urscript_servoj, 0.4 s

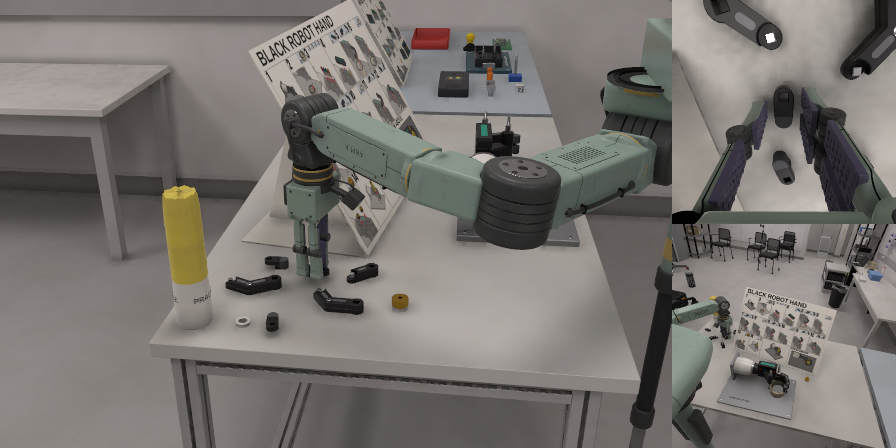R joints -60 93 84 100 86 95 157, 732 87 28, 0 0 -100, 31 95 0, 31. Torso joints 620. Base. Camera 512 1155 609, 15 -89 -43, -99 -16 -2
servoj([-1.0462, 1.6197, 1.4691, 1.7519, 1.5076, 1.6594, 2.7439])
rq_move(189)
set_torso([0.620])
set_base([0.000, 0.000, 0.0000])

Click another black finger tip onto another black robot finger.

rq_move(255)
set_base([0.000, 0.000, -0.0001])
